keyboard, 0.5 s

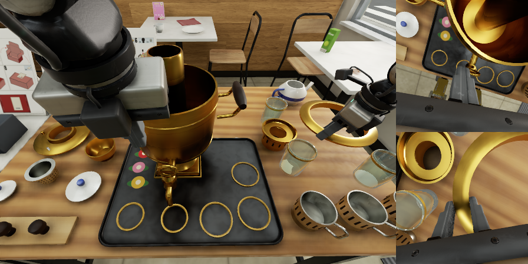R 352 345 331, -18 96 20, 77 1 64, 25. L -91 195 175, -2 98 21, 99 0 13, 0. Base. Head 0 46. Camera 441, 0 72 69, 100 0 0

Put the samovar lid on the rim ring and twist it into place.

R> a51 r121 s9 q8 x25 L> a119 r17 w61 k3 q17 l1
